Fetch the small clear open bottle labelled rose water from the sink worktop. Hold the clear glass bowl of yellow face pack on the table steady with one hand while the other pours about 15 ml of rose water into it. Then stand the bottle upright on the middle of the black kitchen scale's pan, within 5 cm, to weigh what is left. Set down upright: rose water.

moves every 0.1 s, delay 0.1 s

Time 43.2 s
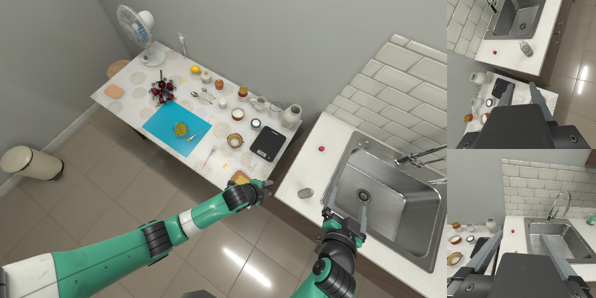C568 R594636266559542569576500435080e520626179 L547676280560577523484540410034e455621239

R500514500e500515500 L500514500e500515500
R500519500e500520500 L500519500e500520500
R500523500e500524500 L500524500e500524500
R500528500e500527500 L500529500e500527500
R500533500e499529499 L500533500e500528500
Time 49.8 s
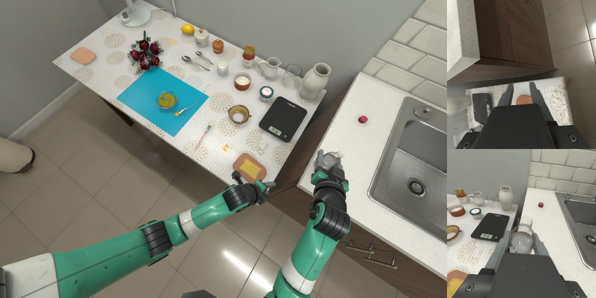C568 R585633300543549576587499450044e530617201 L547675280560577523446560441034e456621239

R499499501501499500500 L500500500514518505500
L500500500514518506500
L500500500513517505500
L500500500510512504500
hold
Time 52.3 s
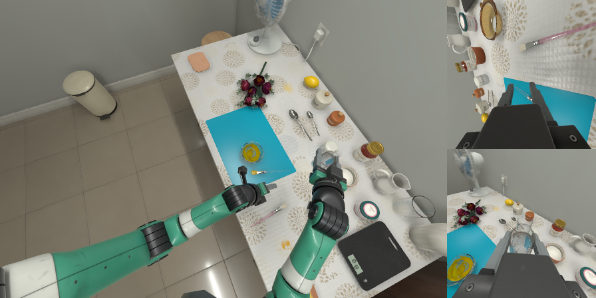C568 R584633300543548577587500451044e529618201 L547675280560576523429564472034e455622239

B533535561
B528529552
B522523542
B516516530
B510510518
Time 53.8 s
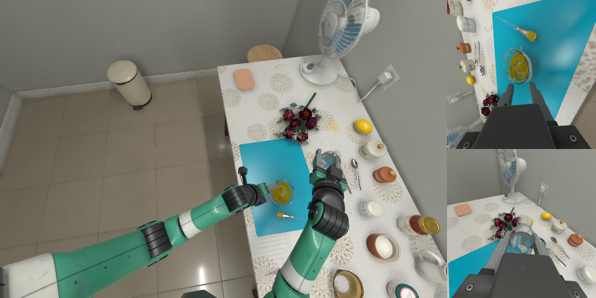C568 R584634300543548577589495454044e529618200 L547674278561576522429565474034e455622238

R498524488490489482500 L508524485496504510500
R498524489490489482500 L507534495495502514500
R498524490490489481500 L506532500495501513466
R498525489490489481500 L502522500497500509500
R497525489489489481500 L500512500498500505500
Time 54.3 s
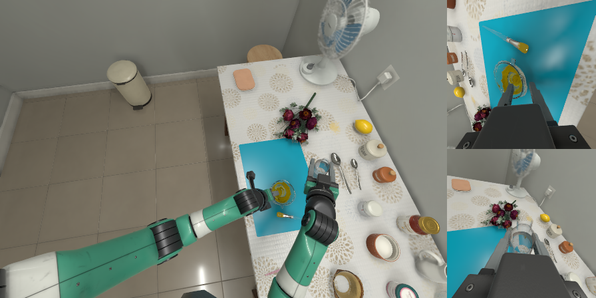C568 R583644295543548576590468470044e526621196 L550685274551585516419553474026e464617241

R497525488489489481500
R497525489489489481500
R498525489489489481500
R498524489490489482500
R498525489489489482500
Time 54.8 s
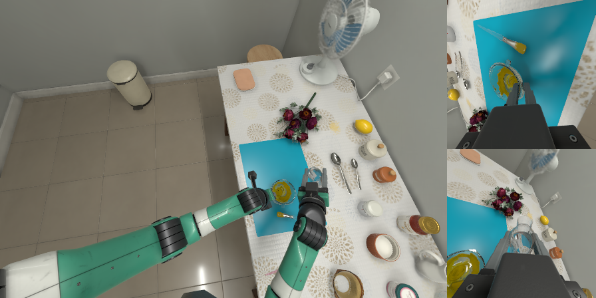C568 R582654291544548576581442490044e524622191 L550685274550585516419552474012e465617242

R497524489489489482500
R497525489489489481500
R497524489489489481500
R498524489489488481500
R498524489489488482500
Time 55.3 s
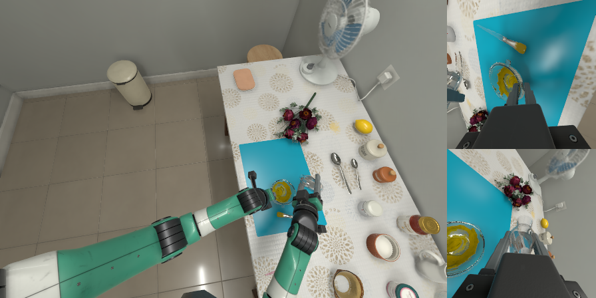C568 R581662287545548575566425509044e523623189 L550685274550585516419552474012e465617242

R498523489490489482500
R498521490491490483500
R499515493493493488500
hold
hold
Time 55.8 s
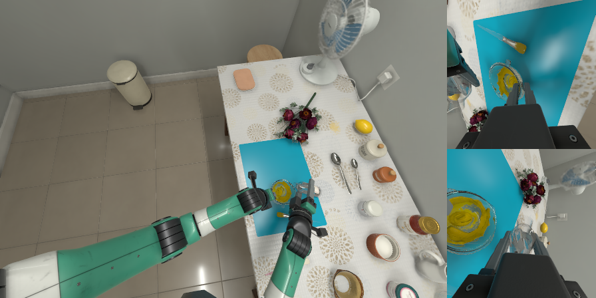C568 R580671283545548575546415527044e522624187 L550685274550585516419552474012e465617242

hold
hold
R500503500497497494500
R500507500494493489500
R500510501491491485500
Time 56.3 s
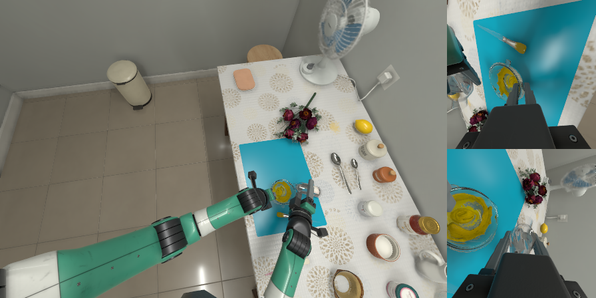C568 R581672283545548575540414531044e522624187 L550685274550585516419552474012e465617242

R501510501491490484500
R501508501491490484500
R501507500491490485500
R500506500492492487500
R500505500493493489500
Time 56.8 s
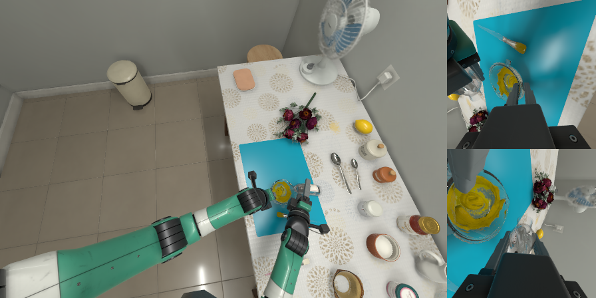C568 R581675283545548575517413546044e523624188 L550685274550585516419552474012e465617242

R500503500495495492500
R500501500496496494500
hold
R500500500499498498500
hold
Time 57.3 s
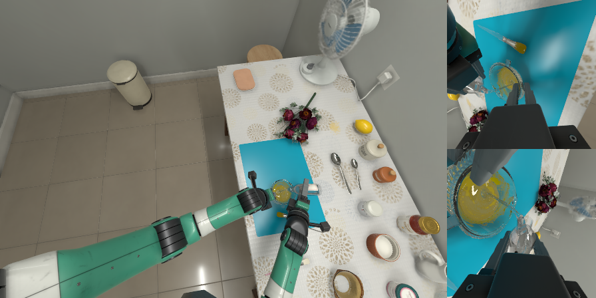C568 R581676283545549575507414551044e523623189 L550685274550585516419552474012e465617242

hold
hold
hold
hold
hold
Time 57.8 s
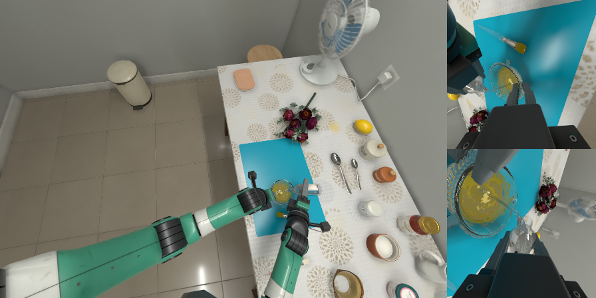C568 R581676283545548575507414551044e523623189 L550685274550585516419552474012e465617242

hold
hold
hold
hold
hold
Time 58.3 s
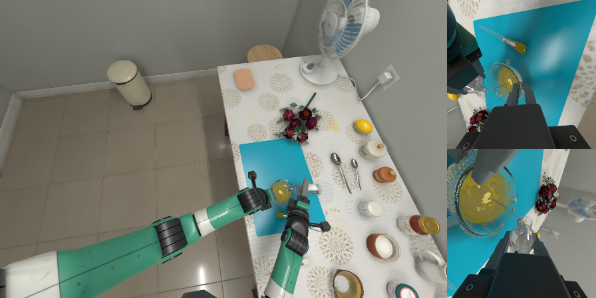C568 R581676284545548575507414551044e523623189 L550685274550585516419552474012e465617242

R500500500500501500500
R500499500502502503500
R500499500504505507500
R500497500507507511500
R500495499508509514500
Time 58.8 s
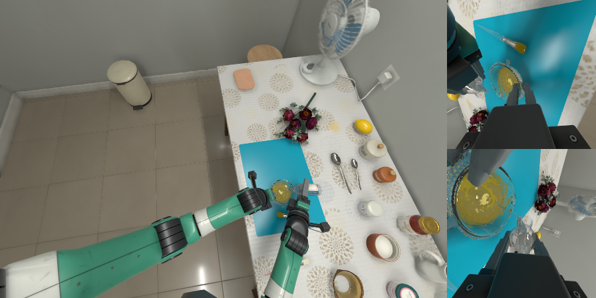C568 R581676284545548575513413548044e523623188 L550685274550585516419552474012e465617242

R499492500509510515500
R500489500510511516500
R500487500510511517500
R500485500510510516500
R500489500507507512500
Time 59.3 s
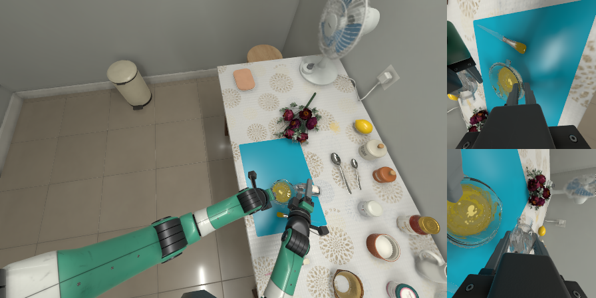C568 R581672283545548575536413534044e523624187 L550685274550585516419552474012e465617242

R500493500
hold
hold
hold
hold
